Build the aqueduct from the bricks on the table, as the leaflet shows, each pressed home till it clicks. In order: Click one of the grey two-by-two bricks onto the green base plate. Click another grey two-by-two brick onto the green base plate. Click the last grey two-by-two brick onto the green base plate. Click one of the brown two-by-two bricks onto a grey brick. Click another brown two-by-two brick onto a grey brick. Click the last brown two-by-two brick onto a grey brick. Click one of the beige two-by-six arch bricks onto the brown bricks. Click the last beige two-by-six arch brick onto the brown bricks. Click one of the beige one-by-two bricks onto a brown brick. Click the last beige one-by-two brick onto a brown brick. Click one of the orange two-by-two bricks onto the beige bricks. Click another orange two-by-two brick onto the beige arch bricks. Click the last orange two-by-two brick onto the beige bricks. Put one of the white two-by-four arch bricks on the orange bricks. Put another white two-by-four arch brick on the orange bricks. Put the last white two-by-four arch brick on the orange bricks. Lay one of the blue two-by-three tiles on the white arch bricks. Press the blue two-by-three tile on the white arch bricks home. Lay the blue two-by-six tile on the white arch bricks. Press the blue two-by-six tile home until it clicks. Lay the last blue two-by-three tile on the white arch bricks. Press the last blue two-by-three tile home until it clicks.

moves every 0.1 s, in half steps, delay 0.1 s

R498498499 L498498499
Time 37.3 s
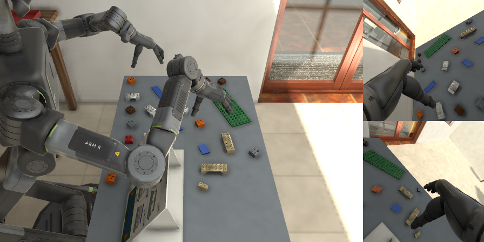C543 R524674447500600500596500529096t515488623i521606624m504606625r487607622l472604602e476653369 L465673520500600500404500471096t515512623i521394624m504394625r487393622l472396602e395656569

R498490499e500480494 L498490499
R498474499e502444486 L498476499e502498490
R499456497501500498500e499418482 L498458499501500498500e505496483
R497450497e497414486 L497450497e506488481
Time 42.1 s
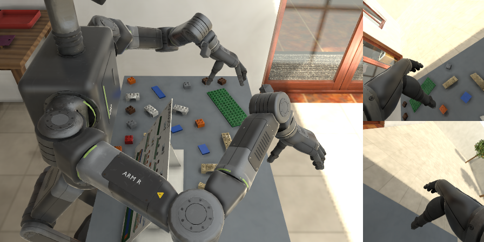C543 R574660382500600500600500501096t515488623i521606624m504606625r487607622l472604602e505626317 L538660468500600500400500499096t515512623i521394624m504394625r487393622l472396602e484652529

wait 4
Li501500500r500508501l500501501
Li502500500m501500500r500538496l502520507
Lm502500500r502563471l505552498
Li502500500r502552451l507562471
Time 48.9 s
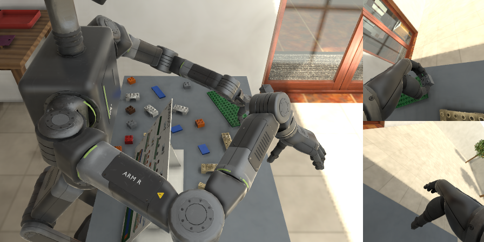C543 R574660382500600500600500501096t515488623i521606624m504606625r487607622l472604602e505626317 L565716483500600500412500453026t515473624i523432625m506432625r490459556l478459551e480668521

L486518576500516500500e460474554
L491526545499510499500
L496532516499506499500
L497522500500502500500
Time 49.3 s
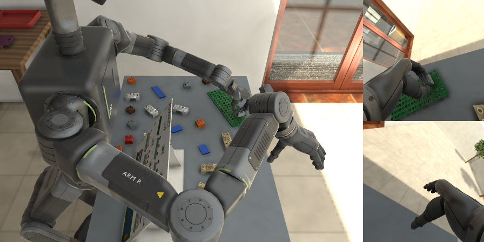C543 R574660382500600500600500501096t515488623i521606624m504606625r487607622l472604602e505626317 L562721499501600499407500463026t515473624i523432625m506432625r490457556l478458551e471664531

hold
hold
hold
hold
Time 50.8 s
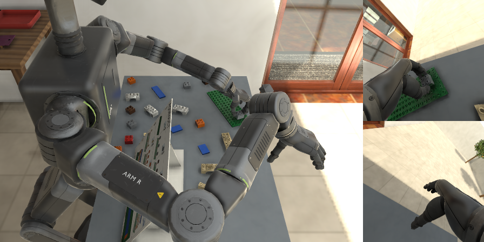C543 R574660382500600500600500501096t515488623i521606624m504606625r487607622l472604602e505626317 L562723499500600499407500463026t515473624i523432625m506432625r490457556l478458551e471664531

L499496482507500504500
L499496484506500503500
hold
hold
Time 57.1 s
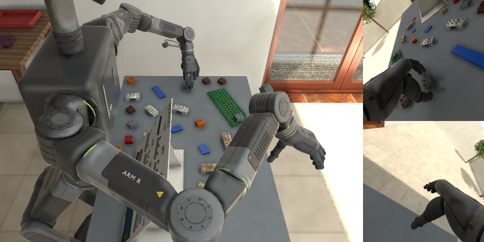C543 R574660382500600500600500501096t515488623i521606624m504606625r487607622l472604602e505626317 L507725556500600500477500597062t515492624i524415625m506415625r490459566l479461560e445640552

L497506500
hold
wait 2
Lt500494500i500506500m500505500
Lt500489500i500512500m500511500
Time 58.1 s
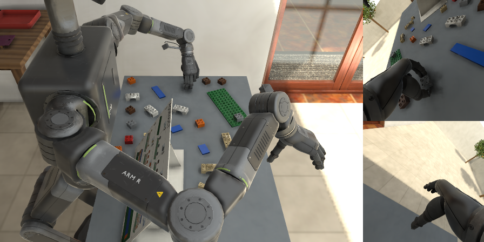C543 R574660382500600500600500501096t515488623i521606624m504606625r487607622l472604602e505626317 L507727556500600500477500597037t515479625i524428625m506428625r490459566l479461560e445641551

Lt500497500i500502500m500505500
Lt501490497i499504498m500503498r500500499l500500499
Lt502477493i498509497m500508496r500500497l500500497
Lt503468488i498514495m500513494l501500497
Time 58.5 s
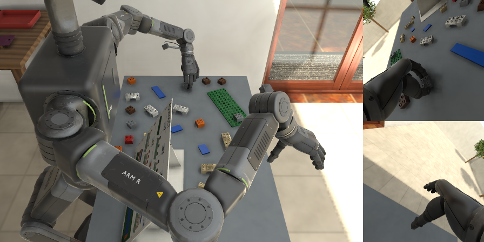C543 R574660382500600500600500501096t515488623i521606624m504606625r487607622l472604602e505626317 L507726556500600500477500597028t515477625i524434625m506433626r490460566l479461559e445641551

Lt503471489r500500497
Lt503470489i498517495m499516494r500500497l501499498
Ll500500498
Lr500500497l500500498
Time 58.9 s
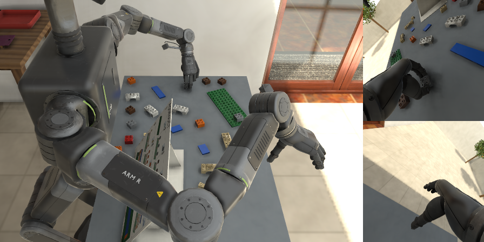C543 R574660382500600500600500501096t515488623i521606624m504606625r487607622l472604602e505626317 L507727556500600500477500597026t515474624i524433625m506433625r490460562l479461556e445641551

Ll500500498
Lr500499497l500499498
hold
hold
Lr499499498l500499499
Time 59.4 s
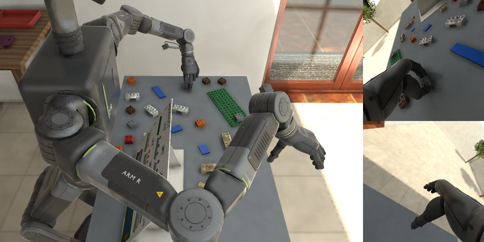C543 R574660382500600500600500501096t515488623i521606624m504606625r487607622l472604602e505626317 L507727556500600500477500597026t515474624i523434625m506434625r490459558l479460553e445641551

hold
L500498497
L500500497
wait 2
L499472499
L504446496
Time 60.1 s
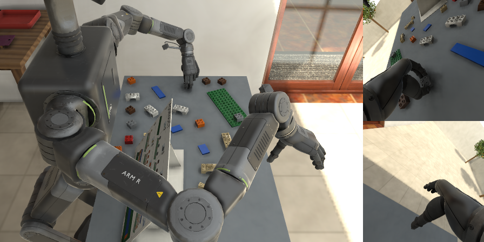C543 R574660382500600500600500501096t515488623i521606624m504606625r487607622l472604602e505626317 L507727556500600500477500597026t515474624i523434625m506434625r490458556l478459552e445642551

L533440485500496500500
L565456469499492499500
L589474462499490499500
L598488459500490500500e565540475
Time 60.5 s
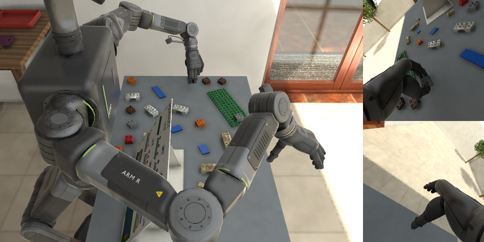C543 R574660382500600500600500501096t515488623i521606624m504606625r487607622l472604602e505626317 L516716553500600500474500596026t515474624i523434625m506434625r490458556l478459552e449641551

L601496456500490500500e575538468
L599500458500490500500e579534461
L586510462500488500500
L571518469500490497500
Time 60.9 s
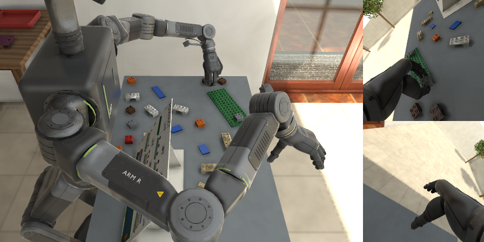C543 R574660382500600500600500501096t515488623i521606624m504606625r487607622l472604602e505626317 L535716545500600499467501595026t515474624i523434625m506434625r490458556l478459552e461647545

L540528480500494497500
L513532493
L500520500
hold
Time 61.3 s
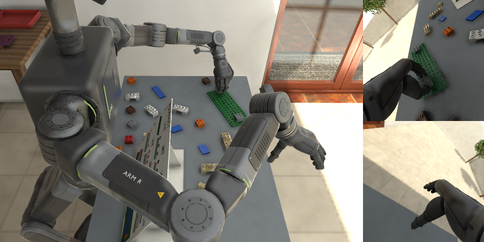C543 R574660382500600500600500501096t515488623i521606624m504606625r487607622l472604602e505626317 L545722541500600498463502593026t515474624i523434625m506434625r490458556l478459552e472652538

L497498497
hold
hold
L499496499
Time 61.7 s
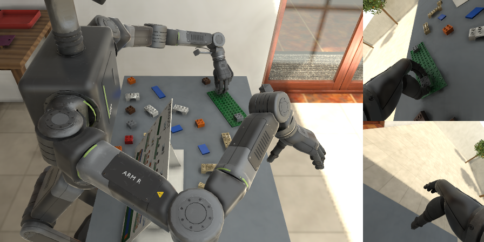C543 R574660382500600500600500501096t515488623i521606624m504606625r487607622l472604602e505626317 L545723541501600499463501593026t515474624i523434625m506434625r490458556l478459552e472652538

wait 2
L499498496501498501500t502470489m500515493r500499499l500499499
L497498494
L496498496
L497498497
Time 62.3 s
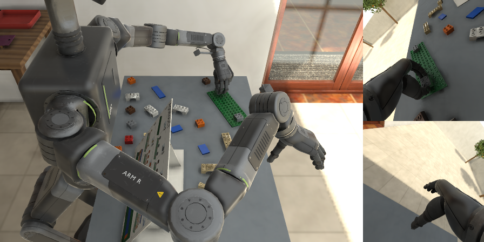C543 R574660382500600500600500501096t515488623i521606624m504606625r487607622l472604602e505626317 L545723541500600499462501593026t515474624i523434625m507434625r490458556l478458551e471652538

L499500499
L499502499
L499506499
L497510497
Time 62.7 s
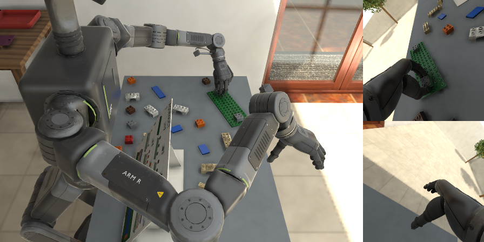C543 R574660382500600500600500501096t515488623i521606624m504606625r487607622l472604602e505626317 L545724541500600499462501592026t515474624i523434625m507434625r490457556l478458551e472653538

L497512497
L497516497
hold
hold
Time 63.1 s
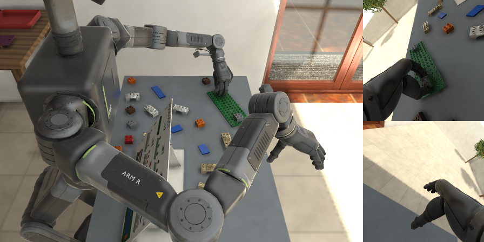C543 R574660382500600500600500501096t515488623i521606624m504606625r487607622l472604602e505626317 L545725541500600499462501592026t515475624i523435625m507434625r490457556l478458551e472653537

hold
L497502497t501484496i499508498m499507498
L497496497t499500500i500501500m500501500
L499496499t500501500i500499500m500499500
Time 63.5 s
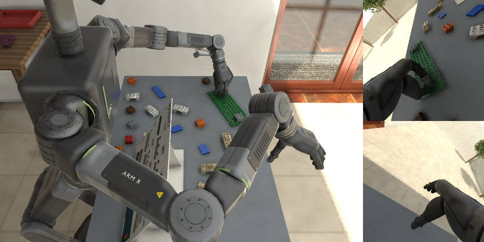C543 R574660382500600500600500501096t515488623i521606624m504606625r487607622l472604602e505626317 L545725541500600499462501592027t514476624i523434625m506434625r490457556l478458551e472653537

L497496500t500501500i500498500m500498500
Lt500501500i500498500m500498500
Lt500502500i500497500m500497500
L497496497t500507500i500492500m500492500r500500503l500502503
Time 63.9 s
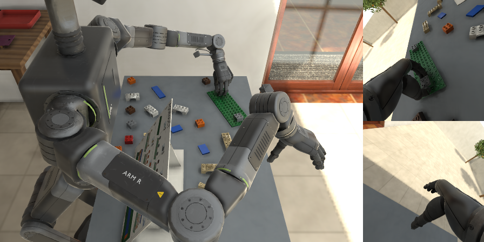C543 R574660382500600500600500501096t515488623i521606624m504606625r487607622l472604602e505626317 L545725541500600499462501592031t514478624i523432625m506431625r490457556l478458551e472653537

Lt500511500i500487500m500487500r500501503l500501503
Lt501512500i500486500m500486500r500502507l501502506
Lr500501504l501500504
L499496499l500500503
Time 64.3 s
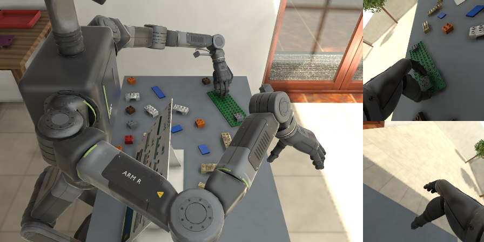C543 R574660382500600500600500501096t515488623i521606624m504606625r487607622l472604602e505626317 L545725541500600499462501592060t515491625i523416626m506416625r490459562l478460556e472653537

L497476497500502500500t500501500r500500502l500500502
L492452494500506500500
L463448480500514500500r500500502
L429466463500524500500r500500502l501500501e432470545
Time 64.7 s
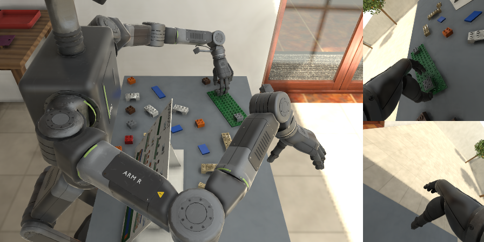C543 R574660382500600500600500501096t515488623i521606624m504606625r487607622l472604602e505626317 L544719540500600499465501594062t515492624i523415625m506415625r490459564l478460558e470651539

L410480452500530500500
L404488449500532500500l501501501
L405492447499532501500r500501501
L405494447499532501500
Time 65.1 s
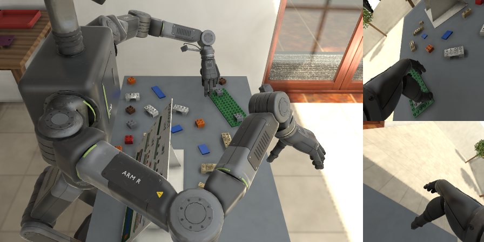C543 R574660382500600500600500501096t515488623i521606624m504606625r487607622l472604602e505626317 L525715530500600500486500599062t515492625i523415625m506415625r490459565l479461559e455644548

L403494447499534501500
L404496449497534500500
L403498447497532500500
L403498447500532500500
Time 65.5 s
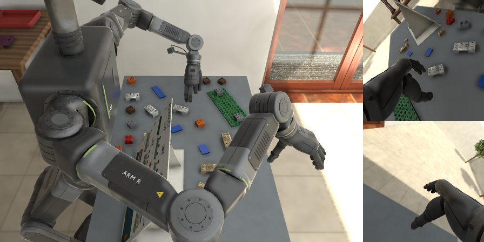C543 R574660382500600500600500501096t515488623i521606624m504606625r487607622l472604602e505626317 L505715519500600500510500600062t515492625i523415625m506415625r490460566l479461560e444635553

L405496450500532500500
L407498449499532501500
L405500447499532501500
L407500449500532500500
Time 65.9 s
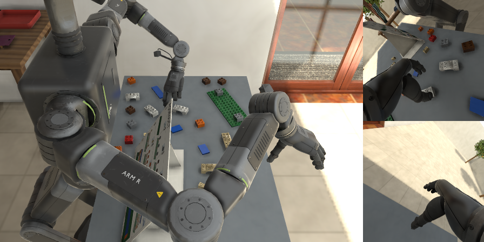C543 R574660382500600500600500501096t515488623i521606624m504606625r487607622l472604602e505626317 L483715507500600500536500593062t515492625i523415625m506415625r490460566l479461560e438623555

L405500450500532500500
L404500449500532500500
L405500447499532501500
L407502449499532501500
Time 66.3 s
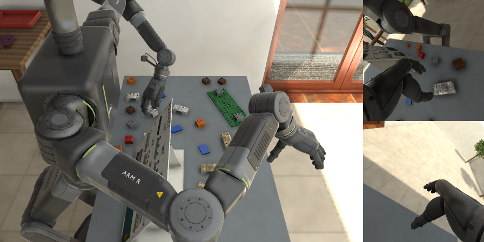C543 R574660382500600500600500501096t515488623i521606624m504606625r487607622l472604602e505626317 L465715497501600500554500584062t515492625i523415625m506415625r490460566l479461560e437619555

L412506452500532500500
L424508457500530500500
L445516470500524500500
L469524483501518501500
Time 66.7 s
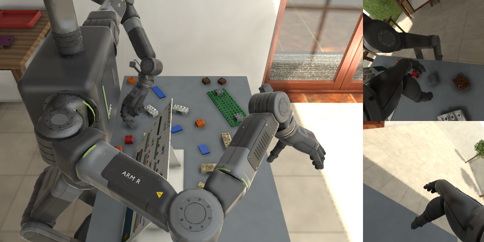C543 R574660382500600500600500501096t515488623i521606624m504606625r487607622l472604602e505626317 L447718487501600500573499568062t515492625i523415625m506415625r490460566l479461560e437624555

L487518493500510503500
L496506496499504501500
hold
hold
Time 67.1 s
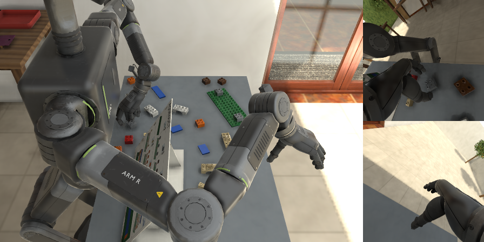C543 R574660382500600500600500501096t515488623i521606624m504606625r487607622l472604602e505626317 L445720486500600500576500565062t515492625i523415625m506415625r490460566l479461560e437628554

hold
hold
L503500500
hold
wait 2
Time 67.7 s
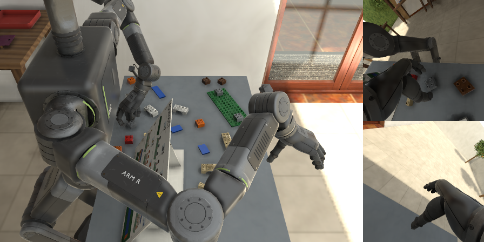C543 R574660382500600500600500501096t515488623i521606624m504606625r487607622l472604602e505626317 L446720487500600500576500565062t515492625i523415625m506415625r490460566l479461560e437628554

L500512500t500496500i500504500m500504500
L501524501500498500500t500490500i500510500m500510500
L501528501t500497500i500501500m500502500
L500524500t501487498i500506499m500506499r500499498l500500498
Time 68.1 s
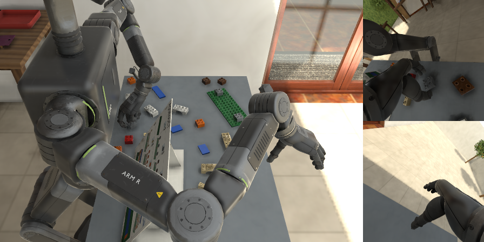C543 R574660382500600500600500501096t515488623i521606624m504606625r487607622l472604602e505626317 L446725487500600499576500566049t515485625i524422626m506421625r490460566l479461560e437631554

L500514500t500498500i500504500m500504500r500499500l500499500
Lt500497500r500500501l500500501
Lt500497500i500502500r500500501l500500501
Lt501484497i499507499m500507498r500500498l500500498
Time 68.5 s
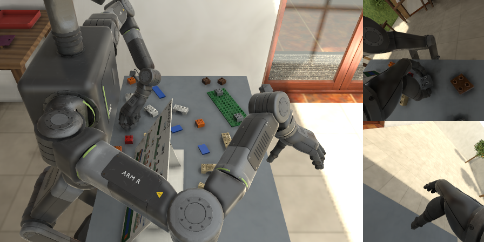C543 R574660382500600500600500501096t515488623i521606624m504606625r487607622l472604602e505626317 L446727487500600499576500565040t515480624i523426625m506425625r490460566l479461560e437633554

Lt500497500i500504500m500504500r500501500l501500500
Lt499496501i500507501m500508501r500500501l500500501
Lt500499500i500501500m500501500r500500501l500500501
Lt501485496i499506498m500505498r500499498l500500498
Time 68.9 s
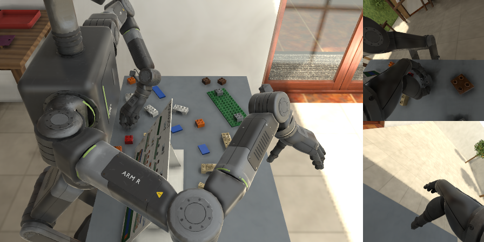C543 R574660382500600500600500501096t515488623i521606624m504606625r487607622l472604602e505626317 L446727487500600499576500565029t515475624i523431626m506431626r490460566l479461560e437633554

Lt503474490i499511496m499509495r500500497
Lt502474490i499513496m499512495r500500497l501500497
Lt502473491i499516496m499514495r500500497l501499497
Lt502474491r500500497
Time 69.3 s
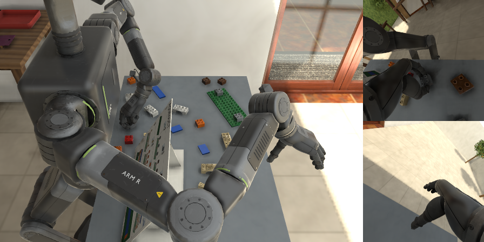C543 R574660382500600500600500501096t515488623i521606624m504606625r487607622l472604602e505626317 L446727487500600500576500565026t516471623i523430625m506430624r490460563l479461557e437633554

Lr500500497l500500498
Li498515496r500500497l500500498
L499500499
Lr500499497l500499498
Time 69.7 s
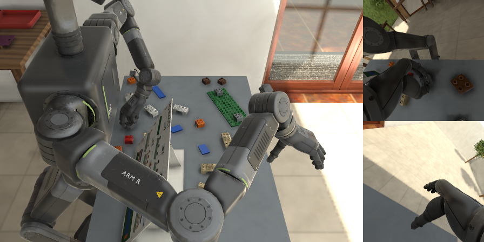C543 R574660382500600500600500501096t515488623i521606624m504606625r487607622l472604602e505626317 L446727487500600499576500565026t515472623i523431625m506431624r490460559l479460554e437633554

hold
hold
L501470499r499499499l500499499
L507444501501498499500
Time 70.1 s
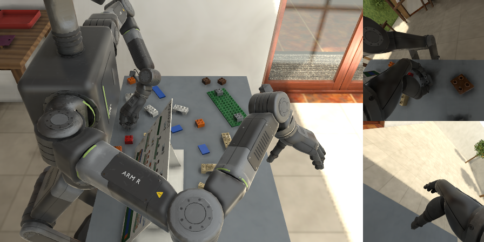C543 R574660382500600500600500501096t515488623i521606624m504606625r487607622l472604602e505626317 L446725487500600499576500566026t515472623i523431625m506431624r490459557l478459552e437631554

L540446511501486499500
L576464520501474501500r500498499
L602478529501466501500
L605488531500466500500
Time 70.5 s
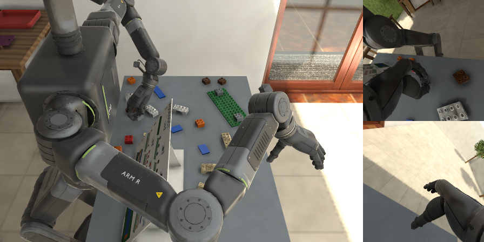C543 R574660382500600500600500501096t515488623i521606624m504606625r487607622l472604602e505626317 L460716491500600501564500577026t515472623i523431625m506431624r490457556l478458551e438624555

L605494531500466500500
L605494531500466500500
L606494530500466500500
L606496530501466499500
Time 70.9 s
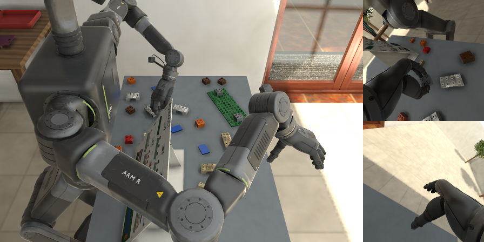C543 R574660382500600500600500501096t515488623i521606624m504606625r487607622l472604602e505626317 L479715498499600500546500589026t515472623i523431625m506431624r490457556l478458551e439628554

L606496530501466499500e525536492
L605496531501466499500
L605496531501466499500
L603496530500466500500
